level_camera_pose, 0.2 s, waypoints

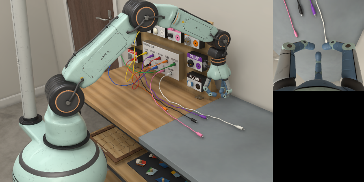R 308 677 1237, 7 100 -1, 100 -8 -2, 22, tips 0 -19 133, 17 10 133, -16 9 133. Base. Camera 828, -3 45 89, 100 7 0
R577669559507600499600492498022t500500500i500500500m500500500 B500500500

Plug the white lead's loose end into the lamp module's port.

R590675554503600499598497481022
